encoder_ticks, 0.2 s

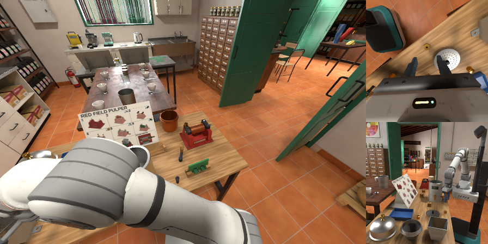R joints -86 38 87 0 56 92, 108 598 137, 1 -1 -100, 10 99 -1, 50. Torso joints 480. Base. Camera 8 152 719, 75 2 -66, 2 -100 0
1074,2482,3036,2043,2680,3093,50,480,0,0,2048

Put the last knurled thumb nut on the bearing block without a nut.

1075,2505,3050,2044,2640,3092,50,480,0,0,2048
